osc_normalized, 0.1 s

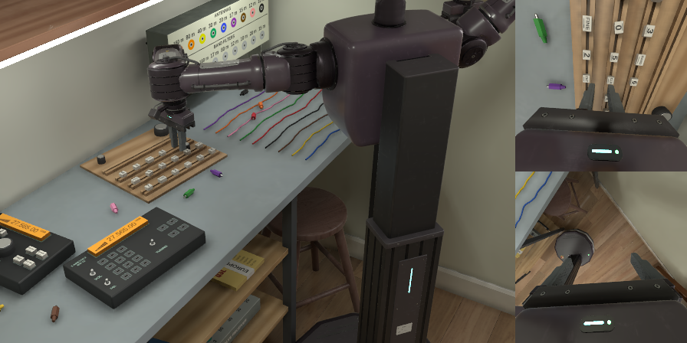R 327 -394 329, 0 0 -100, 0 -100 0, 110. L 435 464 84, 3 0 -100, 85 53 3, 23. Base. Camera -1244 736 1038, 81 -25 -53, -31 -95 -3

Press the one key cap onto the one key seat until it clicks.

[0.000, 0.000, 0.000, 0.000, 0.000, 0.000, -1.00, 0.079, -0.054, -0.024, -0.001, 0.011, -0.002, 0.58, 0.000, 0.000, 0.000]
